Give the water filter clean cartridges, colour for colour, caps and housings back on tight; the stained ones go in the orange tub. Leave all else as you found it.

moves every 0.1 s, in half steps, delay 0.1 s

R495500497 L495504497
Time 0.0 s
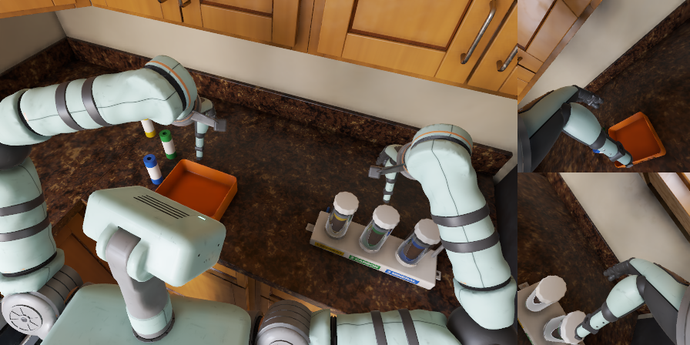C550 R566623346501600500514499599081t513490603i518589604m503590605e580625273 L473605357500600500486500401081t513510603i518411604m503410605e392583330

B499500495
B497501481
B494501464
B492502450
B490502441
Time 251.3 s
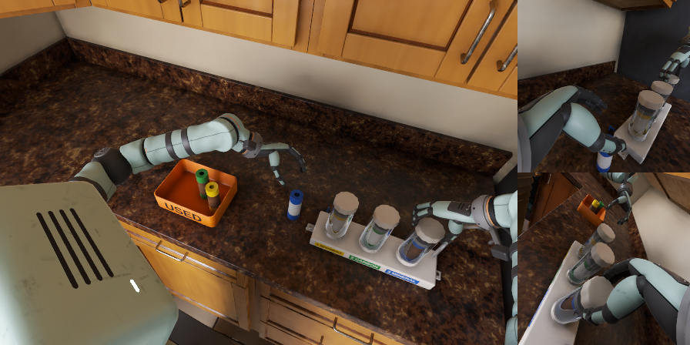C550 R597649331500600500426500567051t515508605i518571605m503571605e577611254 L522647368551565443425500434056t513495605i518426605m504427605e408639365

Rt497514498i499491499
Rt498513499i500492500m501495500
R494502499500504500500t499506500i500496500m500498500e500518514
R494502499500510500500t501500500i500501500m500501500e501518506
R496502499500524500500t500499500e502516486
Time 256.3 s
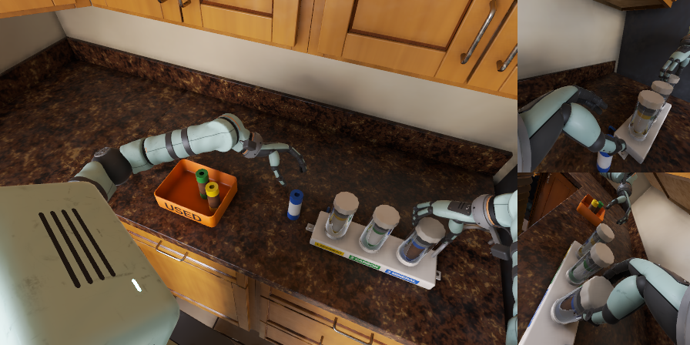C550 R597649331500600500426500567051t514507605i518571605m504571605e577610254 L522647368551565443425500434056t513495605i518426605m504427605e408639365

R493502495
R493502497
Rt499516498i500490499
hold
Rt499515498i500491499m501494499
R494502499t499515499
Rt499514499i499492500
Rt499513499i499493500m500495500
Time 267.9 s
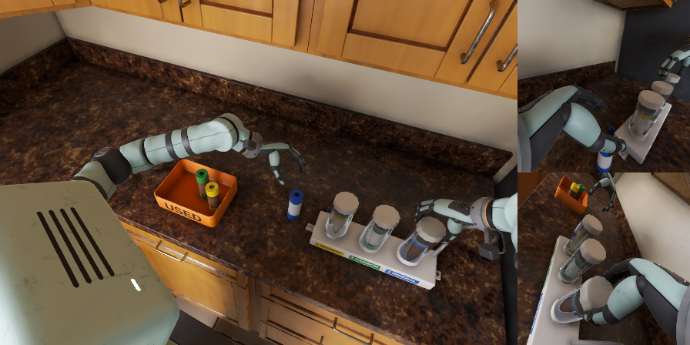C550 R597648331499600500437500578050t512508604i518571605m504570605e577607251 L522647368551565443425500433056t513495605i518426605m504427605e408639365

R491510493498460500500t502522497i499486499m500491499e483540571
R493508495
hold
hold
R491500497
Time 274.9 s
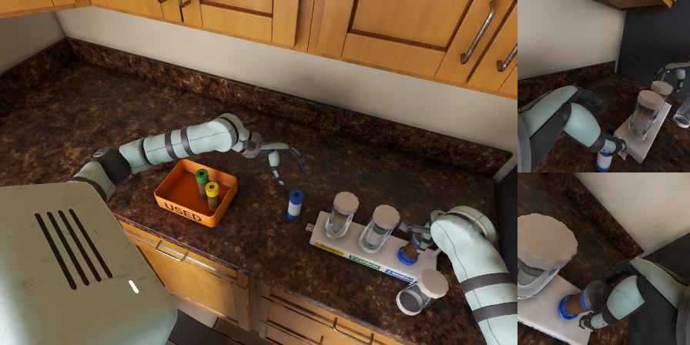C550 R597658332500600499554500584065t513500604i518578605m504578606e579616238 L522647368551565443425500433056t513495605i518426605m504427605e408639365

hold
R496500499500502500500t500505500i499495500m500496500
hold
Rt500505500m500496500
Rt500505500i500496500m500495500
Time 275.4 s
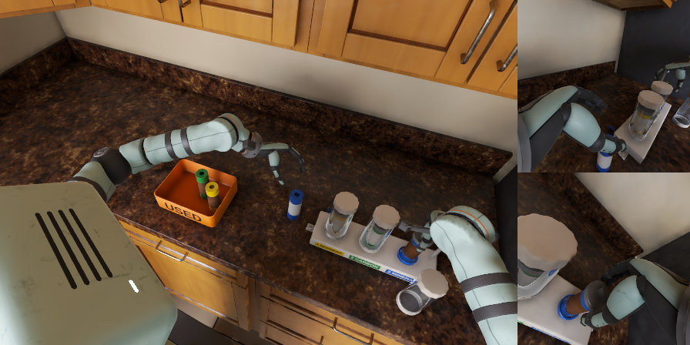C550 R597658332500600499555500584058t513504604i517574605m504575606e579616238 L522647368551565443425500433056t513495605i518426605m504427605e408639365

Rt500505500i500496500m500495500
Rt500505500i500496500m500495500
Rt500504500i500496500m500495500
Rt500504500i500495500m500495500
Rt500504500i500495500m500494500
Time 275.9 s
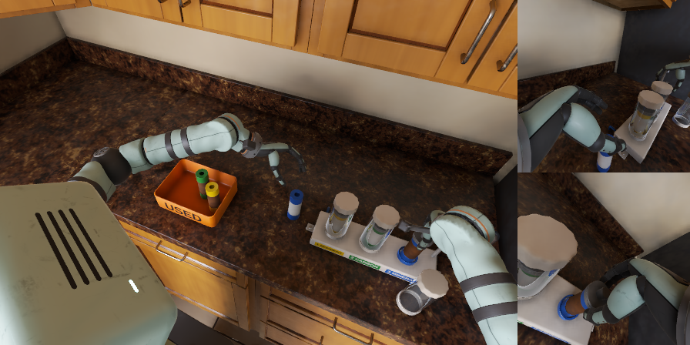C550 R597658332500600500555500584046t513510604i517569605m504568606e579616238 L522647368551565443425500433056t513495605i518426605m504427605e408639365

Rt500504500i500495500m500494500
Rt500499500i500495500m500494500
Rt500501500i500499500m500499499
Rt500511499i500494499m500497499
Rt501522496i500489498m500495498
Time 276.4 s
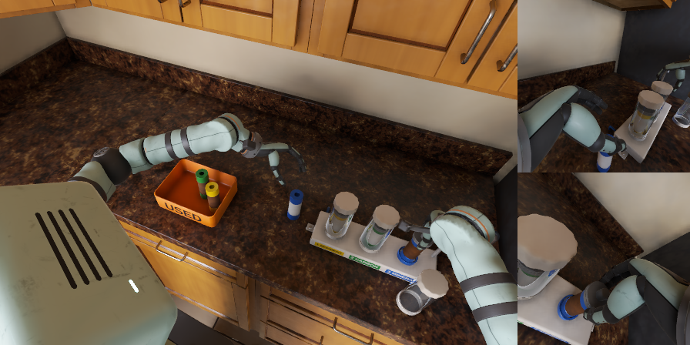C550 R597658332500600500555500584040t513511605i517564606m504563605e579616238 L522647368551565443425500433056t513495605i518426605m504427605e408639365

Rt502528493i500484496m500492497
Rm500491497
R494490499t502527493i499482495m500489497
R494472499t502526493
R489460496500498500500
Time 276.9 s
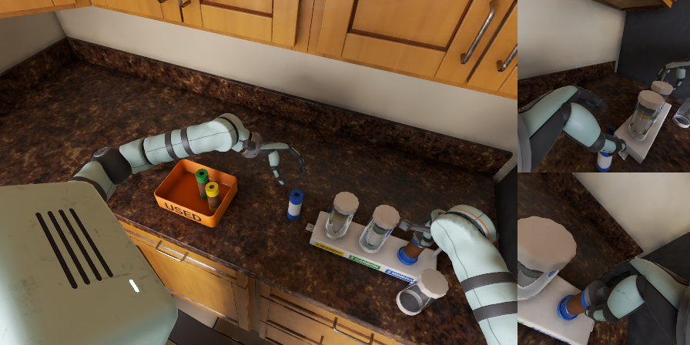C550 R597656332500600500555500584037t513514604i518563605m503563605e579616238 L522647368551565443425500433056t513495605i518426605m504427605e408639365

R480454491500496500500i499483496
R461452480500494500500
R434450467500492500500
R413454459500490500500 L495500497
R398460455500488500500
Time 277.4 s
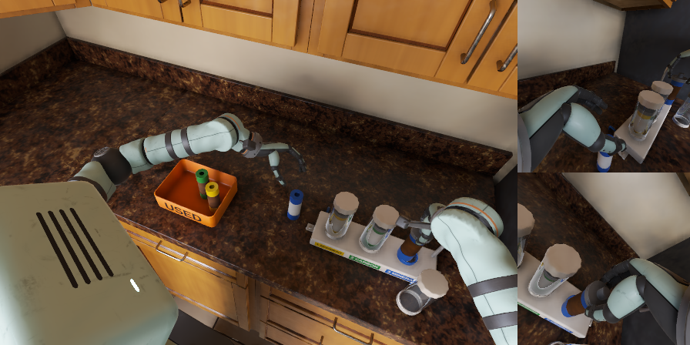C550 R587644326500600500550500586037t513514604i518563605m503562605e578610234 L522647368551565443425500434056t513495605i518426605m504427605e408639365

R387464465500488500500
R382468480498486502500
R383472500498484502500
R390476523498486502500
R400482550498486502500
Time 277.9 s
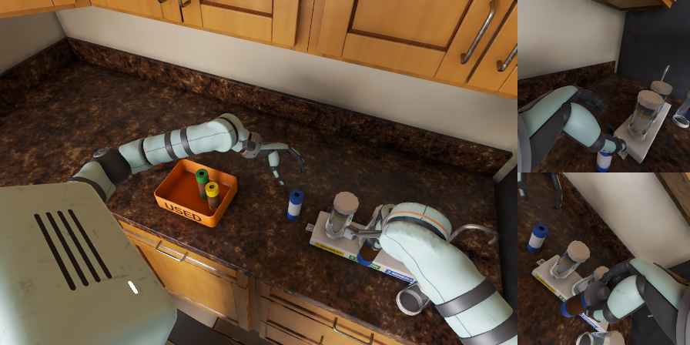C550 R558635320501600501539499592037t513514604i518563605m503562605e577604231 L522647368551565443425500433056t513495605i518426605m504427605e408639365

R408486573500486502500
R420492589500486500500
R436494599500488500500
R450500595500490502500
R462504583502492502500
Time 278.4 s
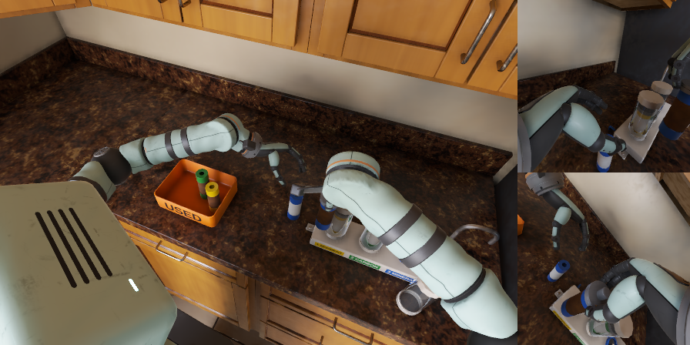C550 R537632343500600499528501596037t513514604i518563605m503562605e574605262 L522647368551565443425500434056t513495605i518426605m504427605e408639365

R473508563502494500500
R482512543502496500500
R490512526
R494506511502498500500
hold
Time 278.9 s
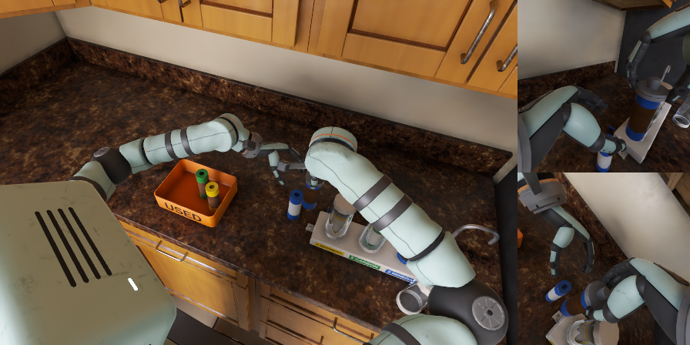C550 R532634356500600500524500597037t513514604i518563605m503562605e568609277 L522647368551565443425500434056t513495605i518426605m504427605e408639365

hold
hold
hold
L508502487t500496500i500504500m500504500
L522502472t500494500i500503500m500502500
L532504459t500499500i500501500
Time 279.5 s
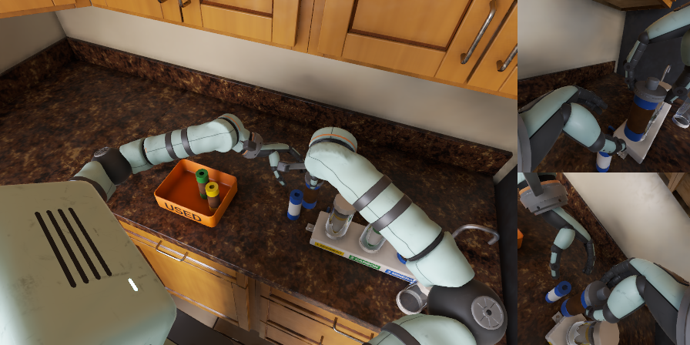C550 R532634356500600500523500597037t513514604i518563605m503562605e568609277 L523647366551565443425500433053t513493605i518428605m504428605e410639365

L536504454t500497500i500502500m500501500
L530504459t500488498i500509499m500506499
L520502471t500497500i500502500m500501500
L508500485500500498500t500488498i500508499m500505499
Lt499506500i500496500m500499500
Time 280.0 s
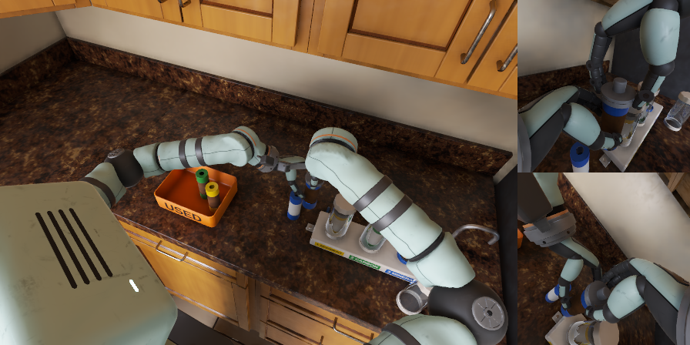C550 R532634356500600500523500597037t513514604i518563605m503562605e568609277 L532648357551565443425500434039t513485604i518434605m504432605e416639364

Li500497500
Lt500508501
hold
Lt500501500
Rt502531490i499479494m501488497 Lt500494500i500505500m500504500
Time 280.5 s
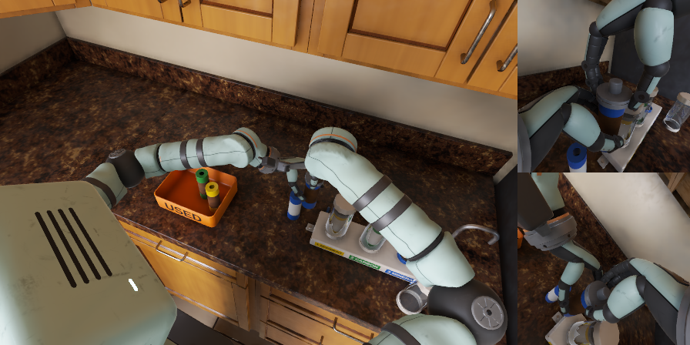C550 R532634356500600500523500597036t513514604i518563605m503562605e568609277 L532648356551564443425500434047t513491605i518431605m504432605e417639363

Rt502533490i499478494
Li500505500m500504500
Rt502533489 Lt500496500i500505500m500504500
Lt500496500i500505500m500504500
Lt500496500i500505500m500504500
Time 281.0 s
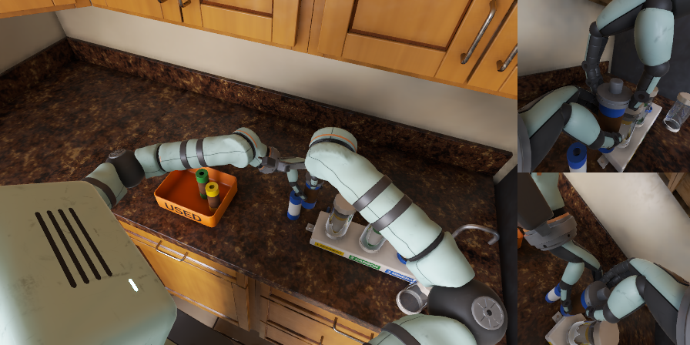C550 R532634356500600500523500597036t512514605i518563605m503562606e568609277 L532648356551564443425500434036t513485605i518437605m504436605e417639363

Lt500501500i500505500m500504500
Li499500500m500504501
Li500499500m500504501
Lt500495499i500503499m499500500
Lt501481496i500512497m500503498
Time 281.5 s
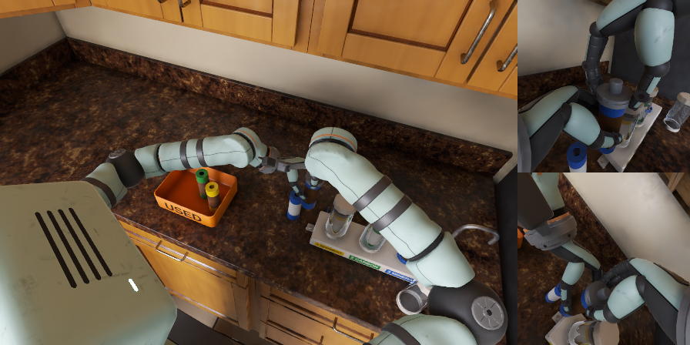C550 R532634356500600500523500597036t512514604i518563605m503563606e568609277 L532648356551564443425500434032t513485605i517440605m504441606e417639363

Lt502472492i499518495m500507497
Lt502477494i499514496
R496496499 Lt502478494i499515496
R496492499
R496490499t504532490m501487496 L496502499t501476493m501508498
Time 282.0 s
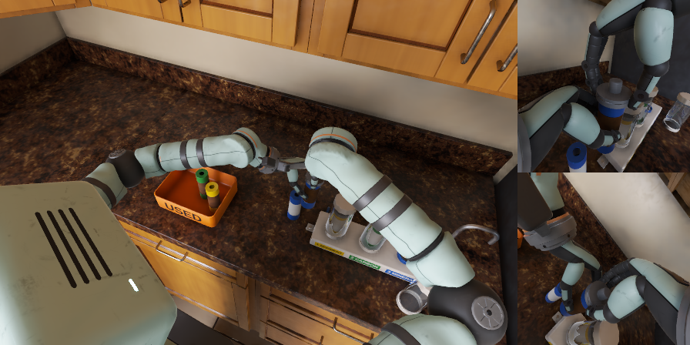C550 R532634356500600500523500597036t512514604i518563605m503563606e568609277 L532648356551564443425500433027t513482604i517443605m503442605e417639363

R496486499 Lt501473491i500517494m501509497
R496482499 Lt501470489i500519493
R494480499 Lt502469488i499520492m500510496
R494480499 Li498520493
R496488499 Lt503476492i499516495m500509497
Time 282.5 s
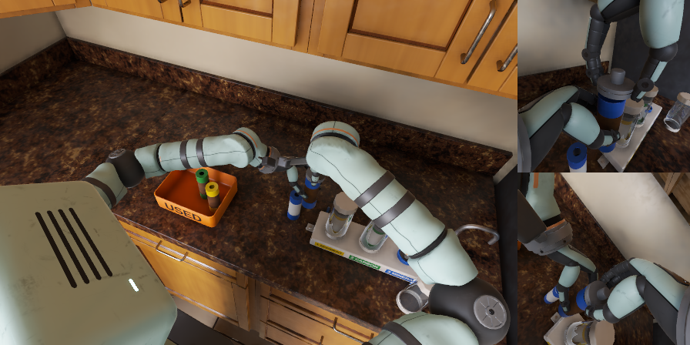C550 R532630356500600500523500597036t513514605i518563605m503563606e568607277 L532648356551564443425500434026t512481604i519443605m504441605e417639363

Lt502479494i500514496m500508498
hold
R496500499 Lm500508497
hold
R494500501t503531490i499479494m501488496 L486500500t503480495i499514496
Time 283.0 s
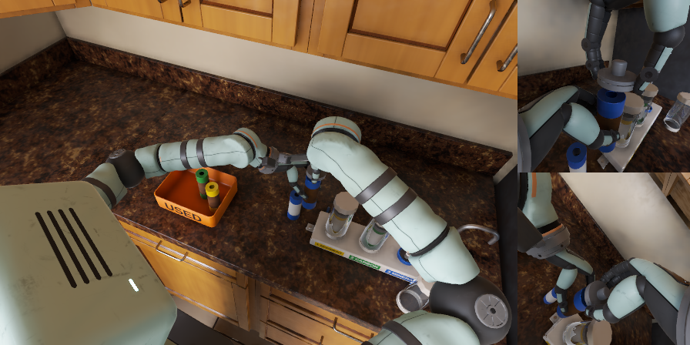C550 R532629356500600500523500597036t513514605i518563605m503563606e567606277 L532648356551564443425500434027t512481604i518443605m503441605e417639363

R493502505t502530491i499480494 L468502503500498500500
R492514511501500504500t502529492i499480495 L446506502500496500500t503481495i499512496m501507498
R489540518503498508500t502528492i499481495m501489497 L420508496500496500500
R486568524504494512500 L399508487500494500500t503479494i499513496
R484590531504492516500 L385510477500492500500t503477493i499515495m500508497
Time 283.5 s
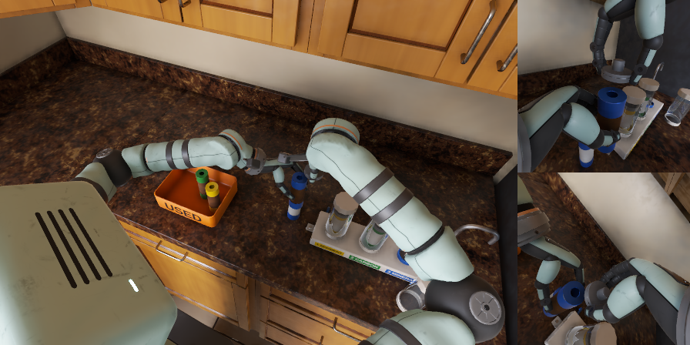C550 R531632359497600501523500597036t513514605i518563605m504562606e567609279 L522649356552564444427500432027t512482604i518443605m504441605e406640365

R484598531505494517500 L378510470498492502500t503475492i499517495m500509497
R487590524505494517500 L376512468498490502500i499516495
R490574516504496514500 L374514471500490502500
R491556509503498508500t502527493i499482496m501490497 L373514479500490500500
R495538505503498504500 L374514493498490500500
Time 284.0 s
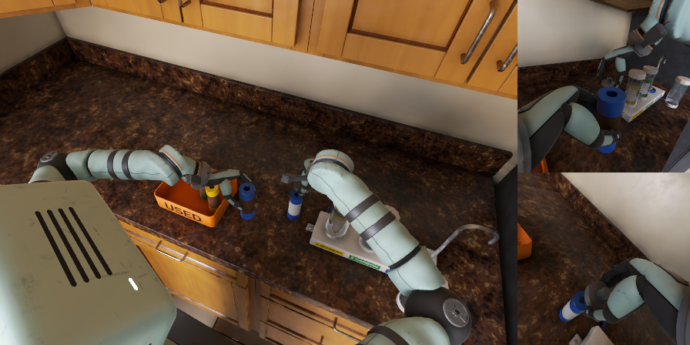C550 R528656366482598503517500599037t513514605i518563605m504563606e567627279 L490652349557565450434500425026t513481604i518443605m503441605e374640361

R494518501 L377516515498490502500
R496504499m500490497 L384520538498490502500
L394520563498490502500
L405520583498490502500
L419520595500490502500
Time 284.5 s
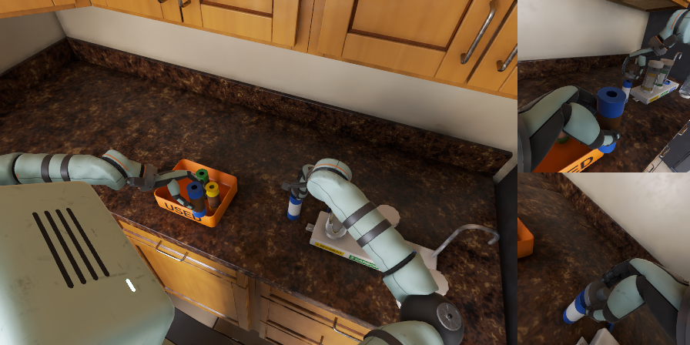C550 R528661367480598504516499599037t513514605i518563606m504563606e567631279 L457656358562566456443499418026t513481604i518443605m503441605e341621341

L436520595500492500500
L452520584500494500500
L466520566
L477520546500498500500
L484516527
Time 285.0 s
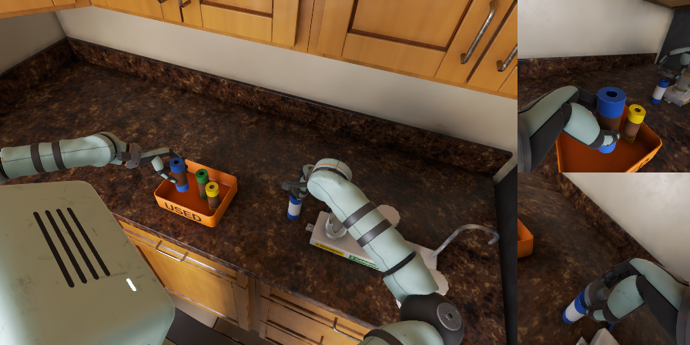C550 R528661367480598504516499599037t513514605i518563606m504563606e567631279 L445661379564566460448499415026t513481604i518443605m503441605e339624340

L488508512
hold
hold
R496512501500500502500 L493510497502496500500
R496522503 L493518497504496499500
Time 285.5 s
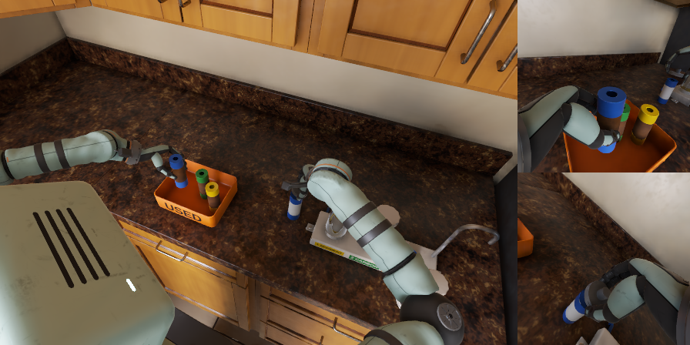C550 R528661367480598504516499599037t513514605i518563606m504563606e567631279 L444662383564566460448498414026t513481604i518443605m503441605e340627340

R496522503 L493520497504496499500
R496516501 L493522497
R494508499 L492532499
R492502499 L492544501500500498500
R490502500 L492550501
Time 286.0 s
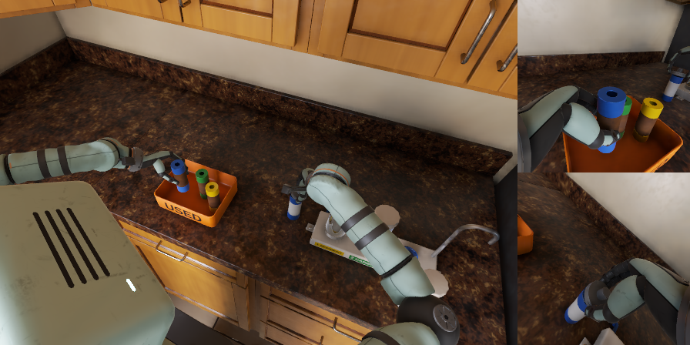C550 R528665368479598505516499599037t513514605i518563606m504563606e567634279 L444670382565566464451501413026t513481604i518443605m503441605e340630340

R490502500500500498500 L492548501
R488502500498500486500 L492540501
R488504500496500472500 L494528501
R488506500495500466500 L492516501
R490506500493500469500 L492506501
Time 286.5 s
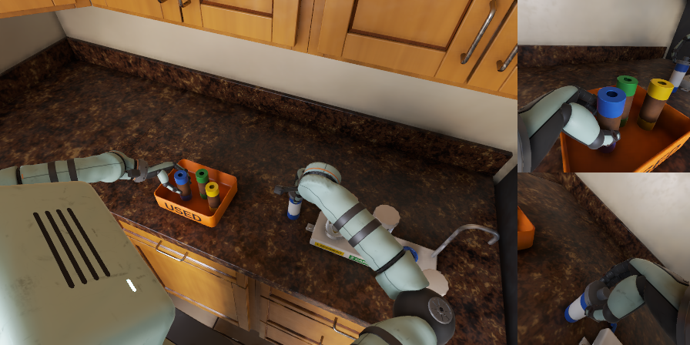C550 R526665368490599503516499599037t513514605i518563606m504563606e565632282 L444679382566566464451501413026t513481604i518443605m503441605e341636340

R496506501497500480500
R500508500499500492500
hold
hold
L492504501500500500500
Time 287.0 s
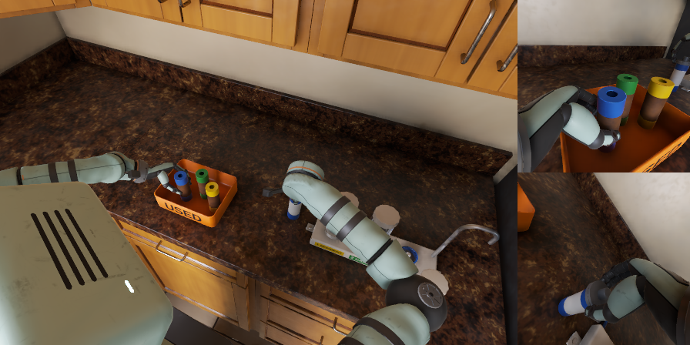C550 R526666368505600501516499599037t513514605i518563606m504563606e562630286 L444679382566566464451501413026t513481604i518443605m504441605e341637340

hold
hold
R498490498 L494504503t502482495i499513496m500507497
R500472500 Lt501494499i500504499m500502499
R509458505500502500500 Lt500501500i500499500m500499500
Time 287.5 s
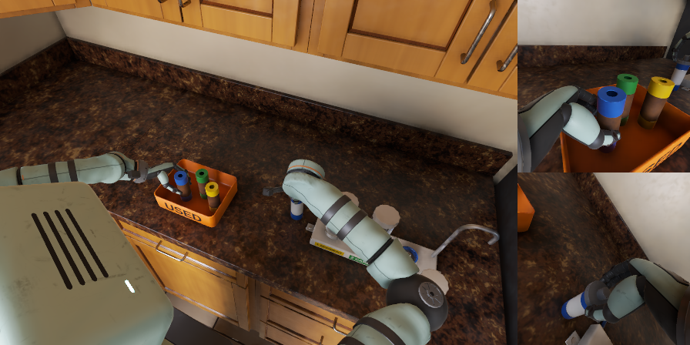C550 R527664368505600500516499599037t513514605i518563606m504563606e563628286 L444680382566566464451501413027t513482604i518443605m503441604e341637340

R524452509500504500500 Li500498500m500498500
R549452517500508500500 Lt500501500i500498500m500498500
R574454523500510500500 Lt500501500i500498500m500497500
R593458524500512500500 Lt500505500i500493500m500494501
R604462521502514500500 Lt499510500i500488500m500489501
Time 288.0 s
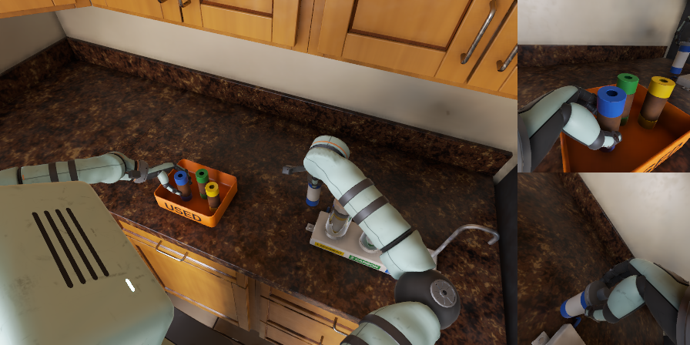C550 R540652372505600500522499598037t513514605i518563606m504563606e564622285 L444680382566566464451501413032t513484604i518440605m503438605e341637340

R609468512502514500500 Lt499511500i500487500m500489500
R611470499500514498500 Lt500508500
R608474480500516498500
R601480458502516498500 L492500501t500501500m500499500
R593486435502516498500 L492484499
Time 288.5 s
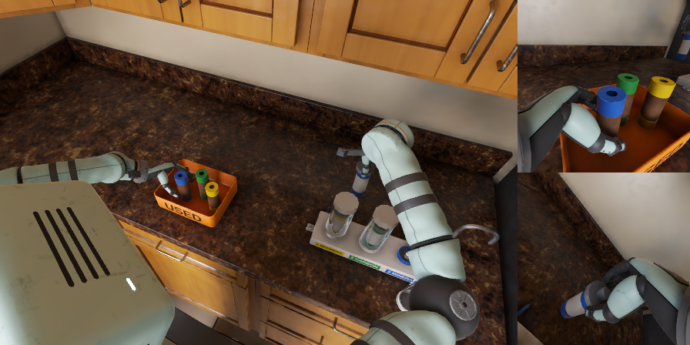C550 R574643371505600499537499593037t513514605i518563606m504563606e568618278 L444680382566566464451501413056t513495604i518426605m503427605e341636340

R581490419500516498500 L494464499
R566496405500516500500 L494440499
R553502397500516500500 L490426500
R541510397498514500500 L486424498
R528516403498512500500t503527493i498482495 L475430498
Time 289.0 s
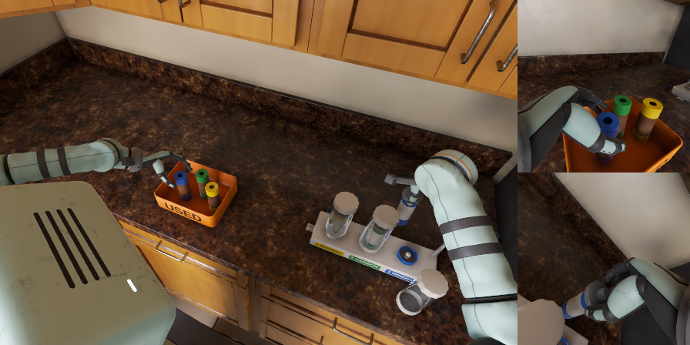C550 R592643348505600499549498587037t513514605i518563606m504563606e576617259 L444665382566566464452501413056t513495604i518426605m503427605e339628339

R518524420500508500500 L454442491
R511530440498506500500 L435454484
R503524465498504500500 L437470483
R498516488 L447486484498502500500
R498512498 L455494485498502498500e495466479
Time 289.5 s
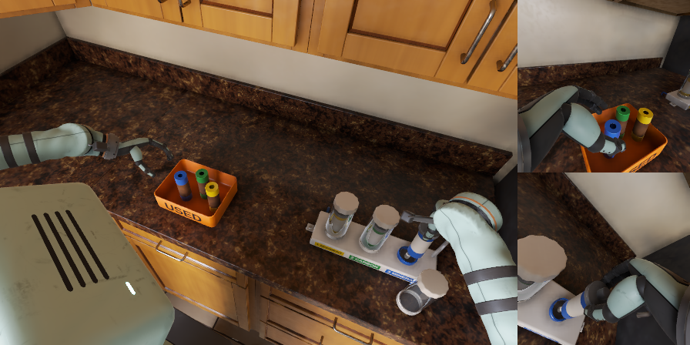C550 R597649332505600499554498584037t515513605i516563605m504562606e579615240 L433652379566567464452501413056t513495604i518426605m503427605e334611331

R496512499 L461494484e489494479
R495512497 L459492484e487504478
R495510497 L457492486e487510480
R496504499t500527493i500483496 L447494484e479524469
L434496482e476530459
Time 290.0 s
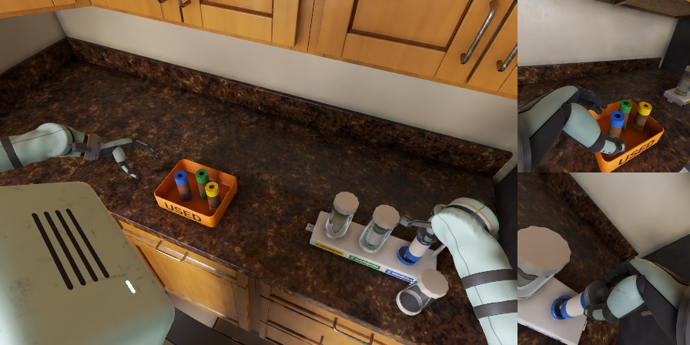C550 R597652331505600498554499584037t515513605i516563605m504562606e579616239 L424650376566566464451501413056t513495604i518426605m503427605e329614322

L439500483500500500500
L456500489
L477502495
hold
hold
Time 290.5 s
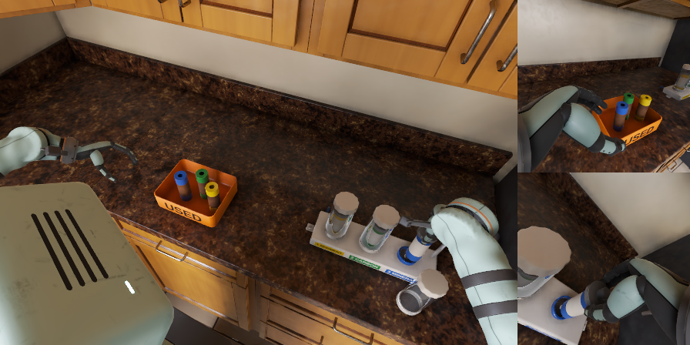C550 R597652331505600498554499584037t514513605i516563605m504562606e579616239 L413650373566566464451501413056t513495604i518426605m503427605e323624312

hold
Rt499527493 L496502499
hold
hold
R496498499
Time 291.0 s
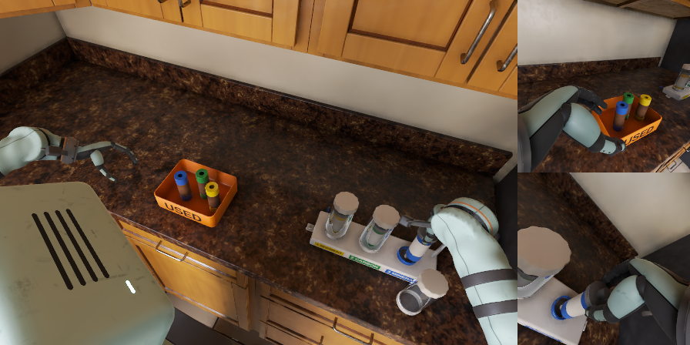C550 R597652331505600498554499584037t512513605i516563605m504563606e579616239 L413650373566566464451501413056t513495604i518426605m503427605e323624312

hold
hold
R494500499
R496502499503502504500
R496506501505502507500
R496508501505500507500t503527493
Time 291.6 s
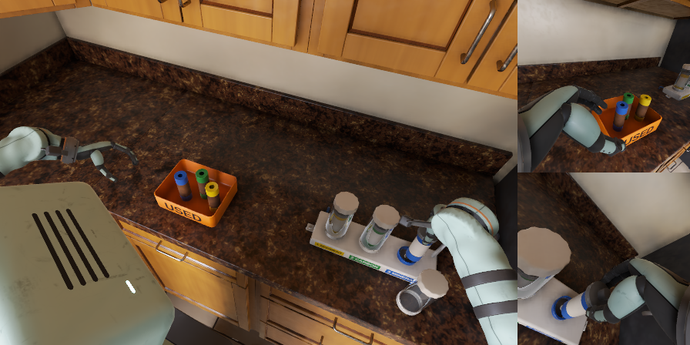C550 R597652331503600499555499584037t511513604i517563605m504563606e579616238 L413650373566566464451501413056t513495604i518426605m503427605e323624312

R496508501505500507500
R496504499503500506500
R496500499
hold
hold
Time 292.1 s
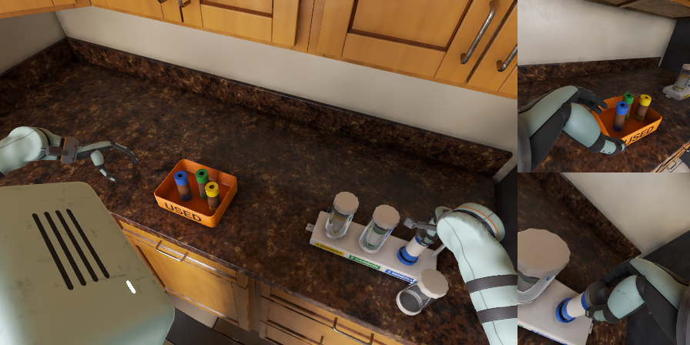C550 R597653332498600502555499584037t512513605i517563605m504563606e579617237 L413650373566566464451501413056t513495604i518426605m503427605e323624312

R496506501
R496512501
R496514499
R496514499
R496512499
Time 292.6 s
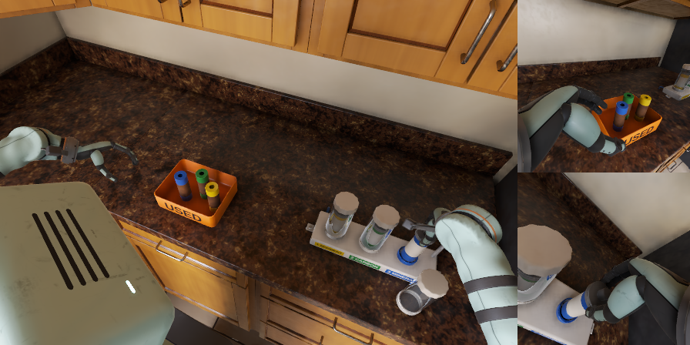C550 R597656332498600502555499584037t512513605i517563605m504563606e579618237 L413650373566566464451501413056t513495604i518426605m503427605e323624312

R496510499
R494508499
R494506501
hold
L498502500
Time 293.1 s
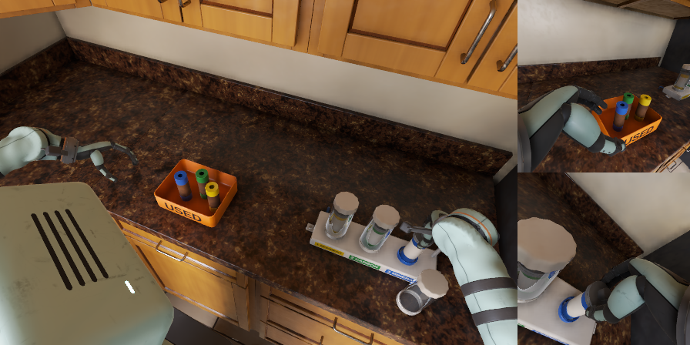C550 R597658332498600503555499584037t512513605i517563605m504563606e579619237 L413650373566566464451501413056t513495604i518426605m503427605e323623312

hold
hold
R496500499
Rt504527493
hold
hold
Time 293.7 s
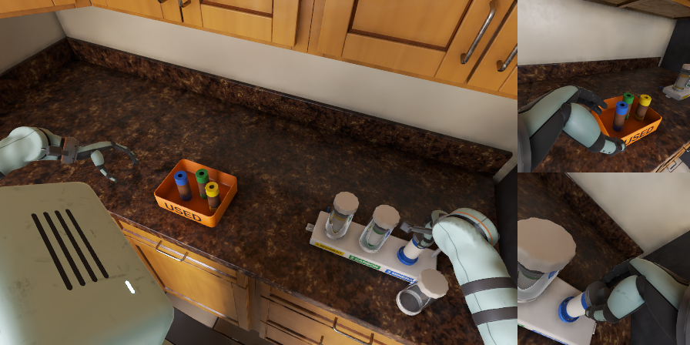C550 R597658332498600502555499584037t513513605i517563605m504563606e579619237 L413650373566566464451501413056t513495604i518426605m503427605e323623312

R496500499
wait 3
Rt501526493
Rt500513498i500492499m500496499
Rt500499500i500501500m500501500
hold
Rt500499500i500502500m500502500
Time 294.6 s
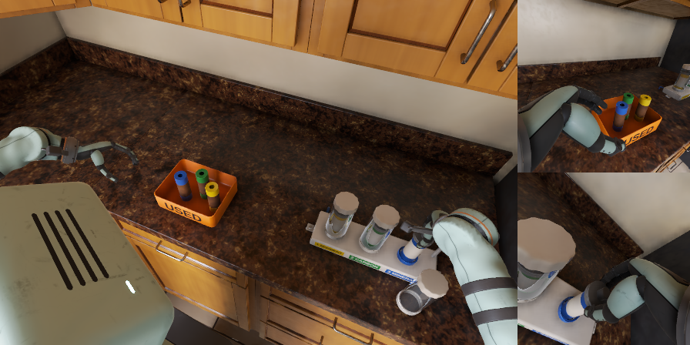C550 R597658332498600502555499584038t514512605i517564606m504563606e579619237 L413650373566566464451501413056t513495604i518426605m503427605e323623312

Rt500499500i500502500m500502500
Rt500497500i500503500m500503500
Rt500496500i500504500m500505500
Rt499498500i501502500
Rt499500500m500502500
Rt499502500
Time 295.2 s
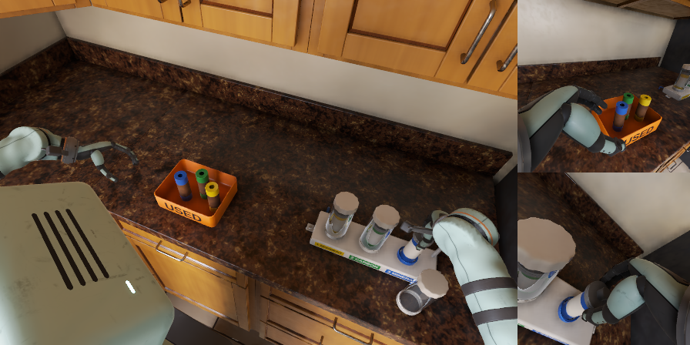C550 R597658332498600502555499584048t513508605i518569606m503569606e579619237 L413650373566566464451501413056t513495604i518426605m503427605e323623312

R496498499
R496496499
R494488499498500498500
R492476499495500497500
R492476499495500497500
R494488499
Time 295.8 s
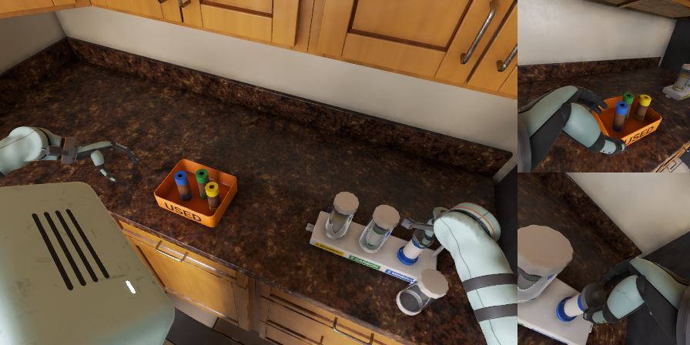C550 R596654332499600500555500584047t513510605i518569606m503569606e579617238 L413650373566566464451501413056t513495604i518426605m503427605e323623312

hold
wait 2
Rm500499500
Rt500506500i500494500m500493500
Rt500512500i500488500m500488500
hold
